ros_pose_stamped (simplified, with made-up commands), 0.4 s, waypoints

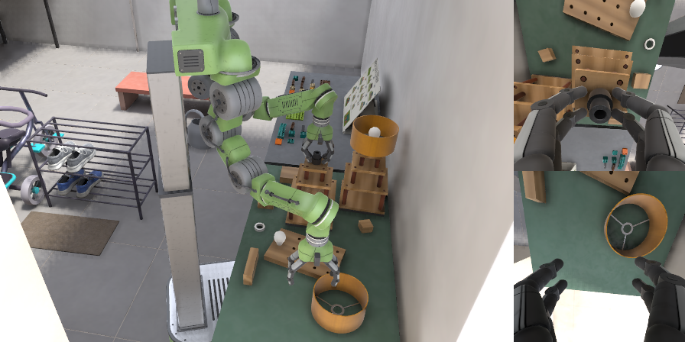R 251 -514 228, 0 0 -100, 98 -21 0, 104, tips 18 -60 147, 18 60 147, -18 60 146, -18 -60 147. L 409 -6 281, 0 0 -100, -96 30 0, 35, tips 18 26 146, 18 -26 146, -18 -27 146, -18 26 146. Base. Camera -65 -1324 1228, 15 79 -59, 98 -18 1
right_pose: {position: {x: 0.2509, y: -0.5139, z: 0.2284}, orientation: {x: 0.776, y: 0.630, z: 0.001, w: 0.000}}
right_gripper: {position: 0.1043}
right_thumb: {thumb_x: 0.0184, thumb_y: -0.0603, thumb_z: 0.1466}
right_index: {index_x: 0.0184, index_y: 0.0600, index_z: 0.1470}
right_middle: {middle_x: -0.0184, middle_y: 0.0598, middle_z: 0.1464}
right_ring: {ring_x: -0.0184, ring_y: -0.0599, ring_z: 0.1470}
left_pose: {position: {x: 0.4088, y: -0.0057, z: 0.2806}, orientation: {x: -0.593, y: 0.805, z: 0.001, w: 0.002}}
left_gripper: {position: 0.0354}
left_thumb: {thumb_x: 0.0180, thumb_y: 0.0255, thumb_z: 0.1461}
left_index: {index_x: 0.0184, index_y: -0.0259, index_z: 0.1462}
left_middle: {middle_x: -0.0184, middle_y: -0.0267, middle_z: 0.1462}
left_ring: {ring_x: -0.0184, ring_y: 0.0264, ring_z: 0.1462}
base: {forward: 0.0000, left: 0.0000, turn_left: 0.000}

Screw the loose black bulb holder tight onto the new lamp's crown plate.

right_pose: {position: {x: 0.2507, y: -0.5145, z: 0.2290}, orientation: {x: 0.775, y: 0.632, z: 0.002, w: 0.001}}
right_gripper: {position: 0.1052}
right_thumb: {thumb_x: 0.0184, thumb_y: -0.0610, thumb_z: 0.1465}
right_index: {index_x: 0.0184, index_y: 0.0601, index_z: 0.1469}
right_middle: {middle_x: -0.0184, middle_y: 0.0602, middle_z: 0.1471}
right_ring: {ring_x: -0.0184, ring_y: -0.0598, ring_z: 0.1470}
left_pose: {position: {x: 0.4080, y: -0.0055, z: 0.2798}, orientation: {x: -0.590, y: 0.807, z: 0.000, w: 0.002}}
left_gripper: {position: 0.0236}
left_thumb: {thumb_x: 0.0181, thumb_y: 0.0189, thumb_z: 0.1461}
left_index: {index_x: 0.0184, index_y: -0.0196, index_z: 0.1462}
left_middle: {middle_x: -0.0184, middle_y: -0.0204, middle_z: 0.1462}
left_ring: {ring_x: -0.0184, ring_y: 0.0201, ring_z: 0.1461}
base: {forward: 0.0004, left: -0.0006, turn_left: 0.000}
